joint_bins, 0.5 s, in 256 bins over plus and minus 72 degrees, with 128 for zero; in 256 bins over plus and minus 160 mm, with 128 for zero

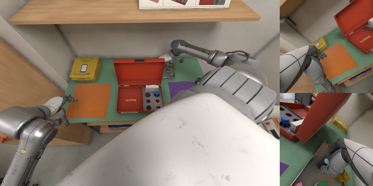R joints -4 67 -9 91 99 -57 -61, 462 -561 46, 0 0 -100, 62 78 0, 25, tips 15 28 134, 26 68 136, 6 69 135, -11 44 67. L joints 22 33 -41 139 26 -91 31, 478 98 190, 0 0 -100, -81 59 0, 104, tips 9 10 133, 25 -112 135, 6 -113 135, -11 -113 131. Torso joints 888. Base. Head -40 60. Camera 106 -45 710, 39 -32 -86, -64 -77 0

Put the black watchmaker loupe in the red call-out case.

111 140 147 140 142 122 122 25 128 131 128 128 126 128 128 127 127 128 129 124 128 128 128 128 128 128 128 255 128 128 128 128 128 128 128 128 128 128 128 128 128 128 128 128 128 128
